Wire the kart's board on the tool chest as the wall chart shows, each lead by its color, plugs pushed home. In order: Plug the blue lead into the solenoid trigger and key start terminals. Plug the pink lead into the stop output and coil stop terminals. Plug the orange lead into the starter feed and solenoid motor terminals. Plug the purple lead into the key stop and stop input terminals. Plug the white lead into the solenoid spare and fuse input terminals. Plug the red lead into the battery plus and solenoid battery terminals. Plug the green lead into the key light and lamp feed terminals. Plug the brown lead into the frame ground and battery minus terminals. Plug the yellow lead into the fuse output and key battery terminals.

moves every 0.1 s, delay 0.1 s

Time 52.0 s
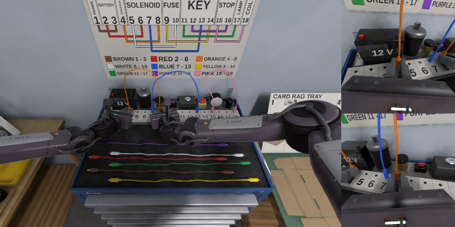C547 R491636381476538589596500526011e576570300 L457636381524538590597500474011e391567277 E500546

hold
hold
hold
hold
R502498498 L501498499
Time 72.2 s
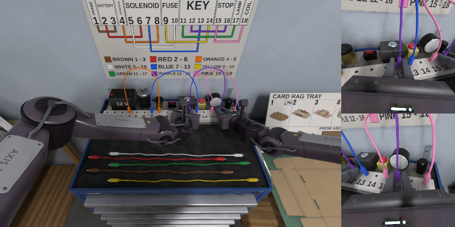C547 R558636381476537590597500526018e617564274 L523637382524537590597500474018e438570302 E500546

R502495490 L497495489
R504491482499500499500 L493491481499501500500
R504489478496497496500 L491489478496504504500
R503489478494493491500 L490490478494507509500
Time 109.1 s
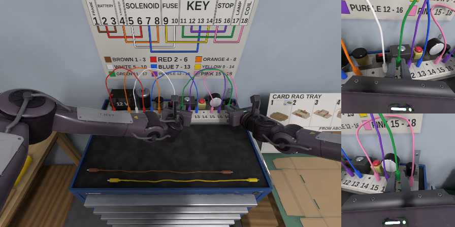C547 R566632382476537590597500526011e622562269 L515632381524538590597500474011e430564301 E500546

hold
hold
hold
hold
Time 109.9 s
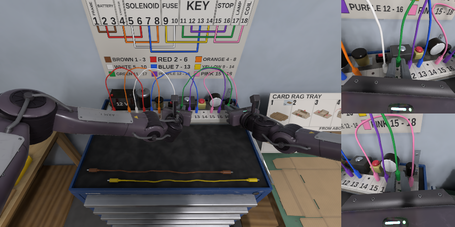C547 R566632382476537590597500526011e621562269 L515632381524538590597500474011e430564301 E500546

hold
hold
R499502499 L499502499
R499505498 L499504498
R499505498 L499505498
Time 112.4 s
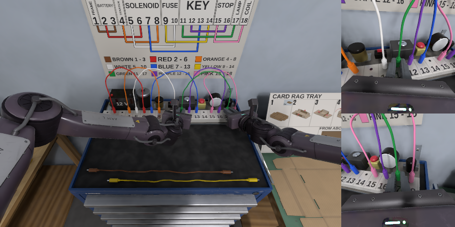C547 R566636381476538589597500526011e620564270 L515637381524538589597500474011e431566301 E500546

hold
R498498498 L498498499
R499499498501500500510 L498500499501500500510
R499500499501500500507 L498500499501500500507
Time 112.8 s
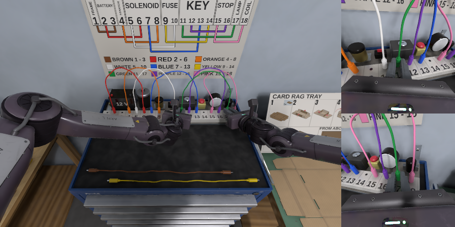C547 R566637381476538589597500526011e620564270 L515637381524538589597500474011e431566301 E500546

hold
hold
R499499497 L499500497
R501495489 L497495489
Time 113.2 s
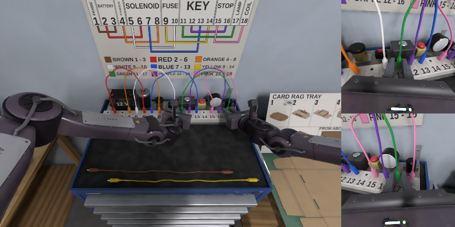C547 R566637381476537590597500526018e620564270 L515637381524538590597500474018e432566301 E500546

R504491481499499499500 L494491481500500501500
R503490477496497495500 L491489477497503504500
R501491476493494491500 L490490477493507508500
R499492477492491489500 L486492478491509511500
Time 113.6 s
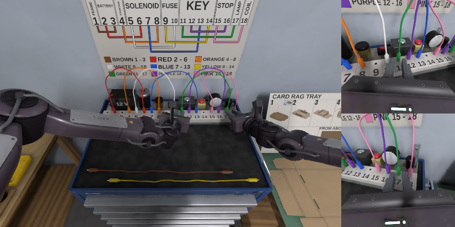C547 R567633373475544586595495531018e625560263 L511633373526544586595505469018e423562300 E500546

R499493477490490488500 L483494478491509513500
R497494476490490487500 L480494477490510513500
R496494475490490487500 L477494475490510513500e481481491
R494495473490490487500 L472495474490510513500
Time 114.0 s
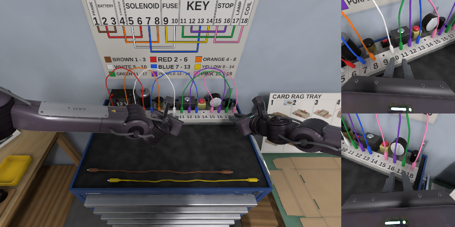C547 R567631364472559576588484544018e628556257 L505631364528558576588516456018e416557297 E500546

R493495472490490487500 L468497473489510513500
R491497472489490487500 L465498472489510513500
R490499471489491487500 L462499471490510514500
R489500470490491487500 L459501471490509514500
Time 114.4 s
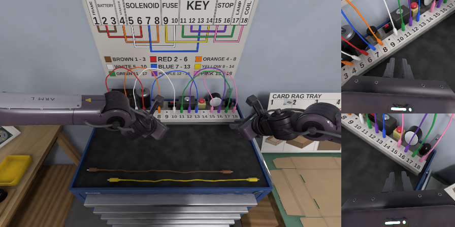C547 R564629350476576560575476562018e629552255 L489629351525576561574525438018e404547290 E500546

R489500469490490487500 L457502470489509513500
R489502469490490487500 L456503469489510513500
R488503470490490487500 L455503470490510513500e482489481
R488504470489490487500 L456504471490510513500
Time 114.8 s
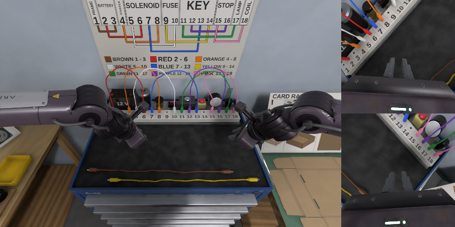C547 R559630337484588545559472576018e626548261 L470630338516588545559528424018e394542281 E500546

R489504471489491487500 L457505472489510514500
R490505473490491487500 L458507473489510514500
R491506474490490487500 L460507475490510513500
R493506476490490487500 L464507476490510513500
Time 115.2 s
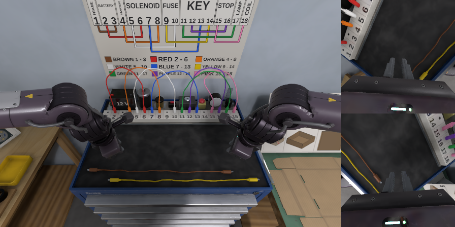C547 R555633325497596529542475587018e619543272 L453633326504596529541525412018e388541274 E500546

R494506478490490487500e470483530 L467506478490510514500e503493501
R495507480490491487500e467483530 L471507481489510514500
R496507484490491487500 L476507485490509513500
R498507486490490487500e465492526 L480507487490509513500
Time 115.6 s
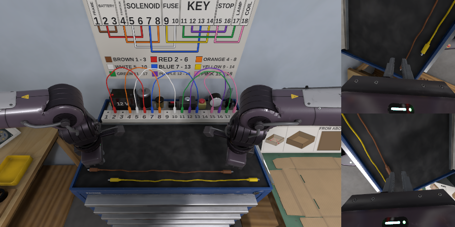C547 R553636317513598515524482596018e606537284 L440636318487598515522518404018e390538275 E500546

R499507488490490487500e462485523 L484506488490510513500
R500505491490491487500e458484521 L488505491490510513500
R501505493490491488500e457487518 L491506493491509513500e529492524
R502505495492492490500e463490513 L495505496492508511500e530489522
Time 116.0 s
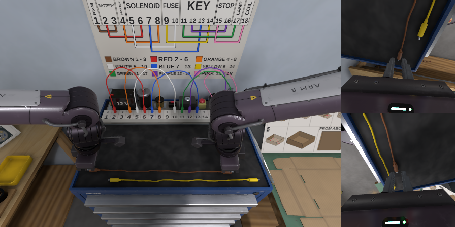C547 R553639313531595503507495600018e589531293 L434639314470595504505506400018e399536283 E500546

R502504497494494492500e472496510 L497503497494506508500e525493517
R502502498497497496500 L499502497497503504500
hold
hold
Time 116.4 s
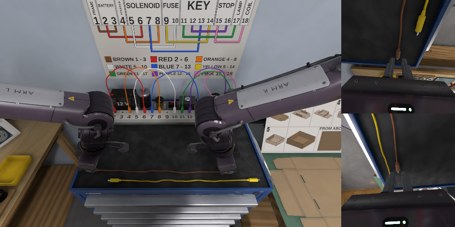C547 R553640312538593499501500600018e582530295 L433640314463593500499500400018e405534287 E500546

L501499499
hold
hold
R501500500 L502499499
R502501499 L503499499
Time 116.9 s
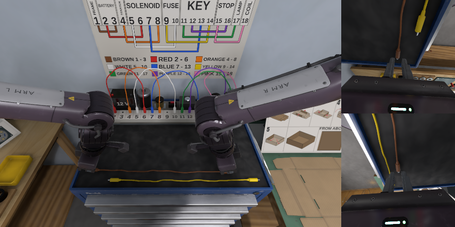C547 R553640313537593500501500600018e582530295 L433640314463593500499500400018e405534287 E500546

hold
hold
hold
R499505499 L500506499500501501500
